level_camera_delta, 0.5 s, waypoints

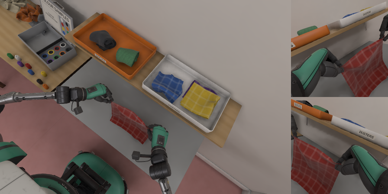R 106 744 160, -21 87 45, 34 -36 87, 0, tips 15 39 125, 17 53 126, 6 45 63, -10 43 56, -22 42 51. L -94 747 299, 48 87 -7, -72 35 -60, 0, tips 15 -40 125, 17 -53 126, 6 -45 63, -10 -43 56, -22 -42 51. Base. Camera 978, 10 91 40, 99 -11 0

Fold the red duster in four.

R528545538507501497500t504531486i507469484m500500500r499500500l500500500 L527544538505500494501t504468484i506530484m500500500r500501500l500500501 B500500500
